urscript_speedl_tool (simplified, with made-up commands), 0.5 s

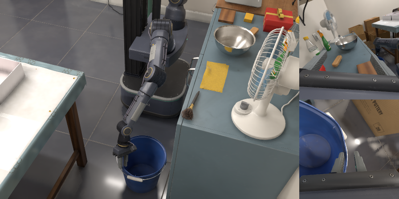R -99 1466 924, -4 90 -43, -71 -32 -62, 24. L 541 779 1635, -36 7 -93, -84 39 36, 110. Camera 1754, 2 72 70, 100 -3 0

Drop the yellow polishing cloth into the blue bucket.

right: speedl(in_tool([0.005, 0.003, -0.068, 0.00, 0.00, 0.00]), a=5)
right: rq_move(199)
left: speedl(in_tool([0.000, 0.000, 0.000, 0.00, 0.00, 0.00]), a=5)
left: rq_move(0)
